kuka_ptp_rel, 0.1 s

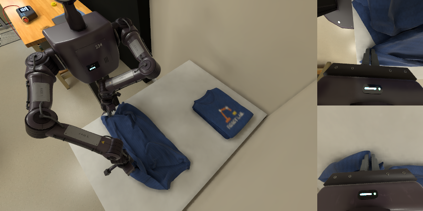R joints 88 25 -121 68 -53 4 45, 593 -193 15, 14 0 -99, -99 -3 -14, 8. L joints 82 -7 -122 115 -53 -33 116, 206 -93 16, 11 -26 -96, 99 3 10, 4. Torso joints 760. Base. Camera 819 -166 942, -41 35 -84, 65 76 0

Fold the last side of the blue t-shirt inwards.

R: PTP_REL {A1 -0.08, A2 -0.13, A3 -0.01, A4 -0.28, A5 0.02, A6 0.11, A7 -0.09}
R: GRIP(7.1)
L: PTP_REL {A1 0.02, A2 0.01, A3 0.05, A4 -0.09, A5 0.01, A6 0.11, A7 -0.08}
L: GRIP(1.0)
SET_base({forward -0.3, left 0.0, turn_left -0.03})
